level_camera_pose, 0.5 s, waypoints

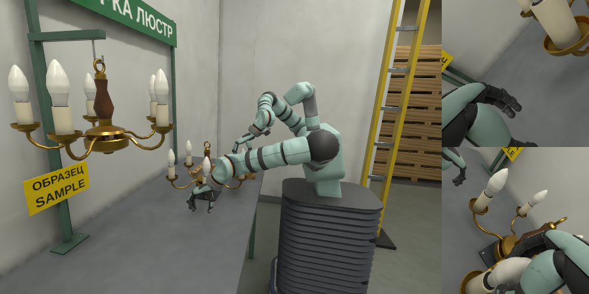R 105 283 978, 1 100 -1, -100 1 3, 29, tips 12 18 104, 21 60 105, 5 60 105. L -62 413 729, 0 100 0, 97 0 -26, 45, tips 12 -10 104, 20 -68 105, 6 -68 105. Base. Camera 498, 0 24 97, 100 -2 0
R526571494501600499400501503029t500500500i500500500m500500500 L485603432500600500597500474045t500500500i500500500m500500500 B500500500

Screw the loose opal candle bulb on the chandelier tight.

R526571494501600500404501473040t501495500i500505500m500506500 L484603432500600500597500474045t500499500
